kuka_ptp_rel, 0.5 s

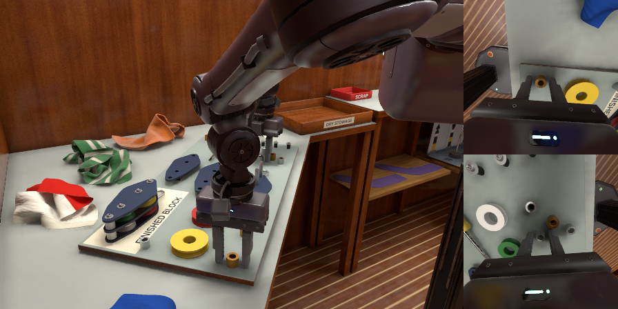R joints 99 44 -125 111 -61 -4 74, 414 -198 32, 0 0 -100, -99 17 0, 32. L joints 97 63 -124 121 -65 -11 55, 362 266 31, 0 0 -100, 100 1 0, 36. Torso joints 730. Base. Camera 223 736 416, 27 -89 -37, -96 -29 0

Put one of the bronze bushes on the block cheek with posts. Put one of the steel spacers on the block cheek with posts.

R: PTP_REL {A1 -0.12, A2 -0.13, A3 0.02, A4 -0.11, A5 0.06, A6 -0.05, A7 0.03}
R: GRIP(7.8)
L: PTP_REL {A1 0.09, A2 0.26, A3 0.02, A4 0.11, A5 0.03, A6 0.11, A7 -0.14}
L: GRIP(9.9)
